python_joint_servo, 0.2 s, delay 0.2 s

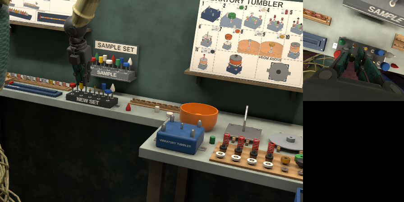R joints 127 6 40 135 57 31 -82, 497 72 94, 24 23 -94, 68 -73 -1, 16. Torso joints 718. Camera -31 -1448 520, 47 83 -30, 88 -47 8
arm.servo_j([2.221, 0.100, 0.706, 2.351, 0.991, 0.545, -1.428])
arm.gripper.move(0.016)
torso.move(0.718)

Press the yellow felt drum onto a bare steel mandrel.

arm.servo_j([2.210, 0.098, 0.705, 2.347, 0.980, 0.550, -1.422])
arm.gripper.move(0.000)
